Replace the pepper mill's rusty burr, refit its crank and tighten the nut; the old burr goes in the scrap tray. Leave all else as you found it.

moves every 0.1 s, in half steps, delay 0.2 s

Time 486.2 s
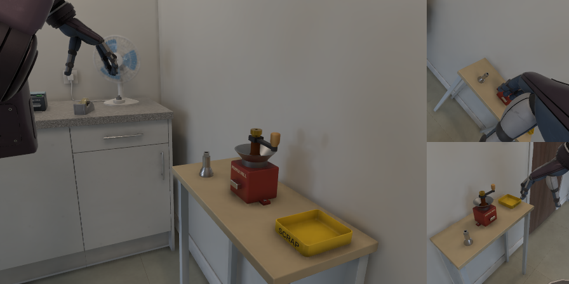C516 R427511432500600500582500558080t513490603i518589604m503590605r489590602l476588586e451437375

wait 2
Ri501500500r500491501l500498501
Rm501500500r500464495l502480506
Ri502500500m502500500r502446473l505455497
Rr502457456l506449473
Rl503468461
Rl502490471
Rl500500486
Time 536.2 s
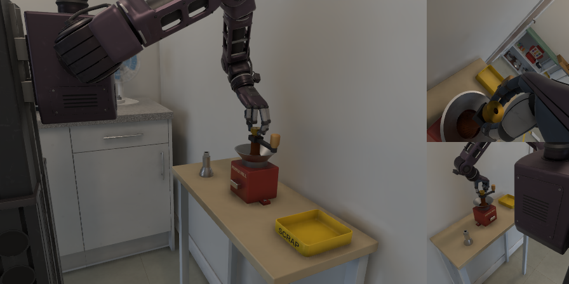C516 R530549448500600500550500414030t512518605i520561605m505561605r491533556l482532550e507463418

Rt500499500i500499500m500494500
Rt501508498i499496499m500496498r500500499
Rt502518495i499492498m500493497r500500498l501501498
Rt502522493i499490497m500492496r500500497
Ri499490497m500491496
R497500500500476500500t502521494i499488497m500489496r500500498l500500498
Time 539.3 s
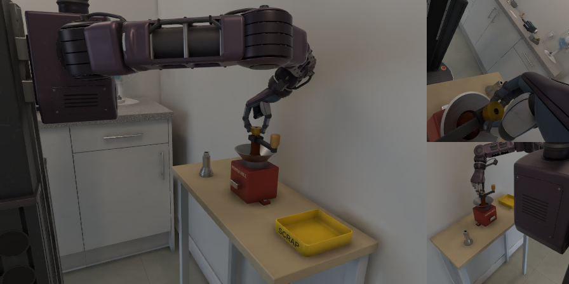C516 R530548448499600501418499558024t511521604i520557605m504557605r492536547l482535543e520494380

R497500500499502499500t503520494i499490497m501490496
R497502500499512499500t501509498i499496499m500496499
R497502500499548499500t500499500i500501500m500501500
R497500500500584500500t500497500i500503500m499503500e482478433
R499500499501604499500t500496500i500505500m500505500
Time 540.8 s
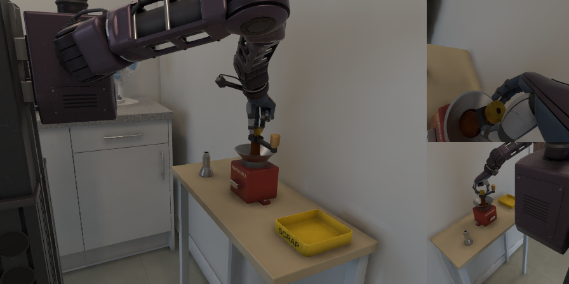C516 R529549448500600500555500584039t512513604i520565605m505565605r492534554l481534549e514482365

hold
hold
Rt500505500i500495500m500495500
hold
Rt500505500i500494500m500495500
Rt500504500i500494500m500495500
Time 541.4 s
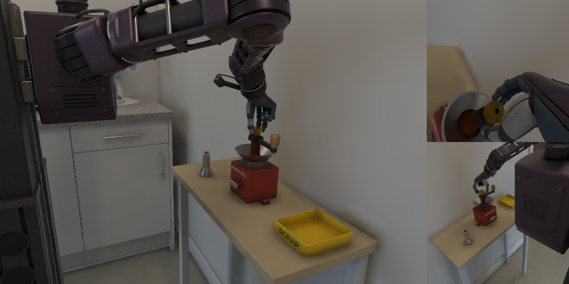C516 R530549448500600500558500581035t512515604i520563606m505563605r492533555l482533550e514483365

Rt500504500i500496500m500495500
Rt500504500i499500500m500499500
Rt501508498i499495498m500496498l500500499
Rt502516496i498490497m500492497r500500498l500500498
R497500500500494500500
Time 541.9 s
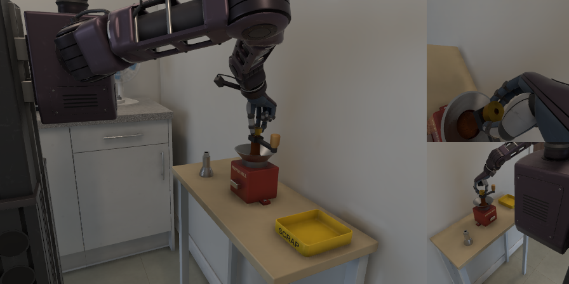C516 R530549448500600500558500581027t512520605i520559606m505559606r492533555l482533550e514483365

R497500500499470501500t501516496i499489498m500491497r500500497l501500498
R497500500499444501500l501500498
R497500500500430500500t501516495r500500498
R497500500501426499500t501518494i498488496m500490496r500500498l500500498e504534490
R496500502501424499500t498520493i498486496m500489496r500500498l500500498e509568490
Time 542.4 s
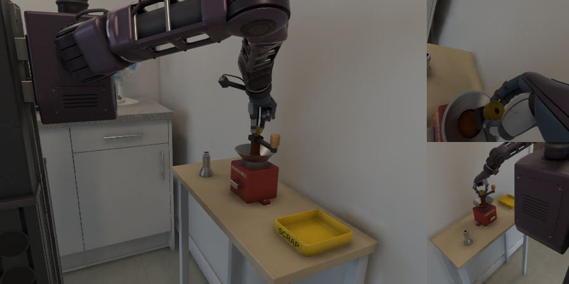C516 R530549448500600499529501596024t515521604i521558606m505558605r492533552l483533547e513481364

R493498502501428501500t494521493i498485496r500500498e511572499
R494494500500454500500t492521493r500500498l500500498
R497492500i498488496r500501498l500501498
Rt490521493m501489496
R500492500500498500500
